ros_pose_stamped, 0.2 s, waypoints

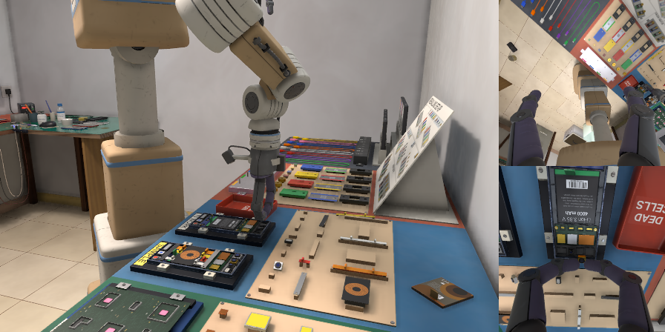R 178 -373 836, 0 0 -100, 68 73 0, 5, tips 0 -11 130, 0 11 131. L 396 99 1287, 0 0 -100, 0 -100 0, 126, tips 0 75 146, 0 -74 147. Base. Camera -169 -1044 1145, 41 88 -26, 91 -42 0
right_pose: {position: {x: 0.1780, y: -0.3730, z: 0.8355}, orientation: {x: 0.368, y: 0.930, z: -0.001, w: 0.001}}
right_gripper: {position: 0.0054}
right_thumb: {thumb_x: 0.0000, thumb_y: -0.0114, thumb_z: 0.1299}
right_index: {index_x: 0.0000, index_y: 0.0106, index_z: 0.1310}
left_pose: {position: {x: 0.3959, y: 0.0994, z: 1.2871}, orientation: {x: -1.000, y: 0.000, z: 0.001, w: 0.001}}
left_gripper: {position: 0.1261}
left_thumb: {thumb_x: 0.0000, thumb_y: 0.0746, thumb_z: 0.1460}
left_index: {index_x: 0.0000, index_y: -0.0740, index_z: 0.1466}
base: {forward: 0.0000, left: 0.0000, turn_left: 0.000}

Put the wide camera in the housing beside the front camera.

right_pose: {position: {x: 0.1746, y: -0.3739, z: 0.8270}, orientation: {x: 0.369, y: 0.930, z: 0.000, w: -0.002}}
right_gripper: {position: 0.0000}
right_thumb: {thumb_x: 0.0000, thumb_y: -0.0078, thumb_z: 0.1280}
right_index: {index_x: 0.0000, index_y: 0.0059, index_z: 0.1284}
left_pose: {position: {x: 0.3969, y: 0.0995, z: 1.2867}, orientation: {x: -1.000, y: 0.000, z: 0.000, w: 0.000}}
base: {forward: 0.0001, left: 0.0000, turn_left: 0.000}
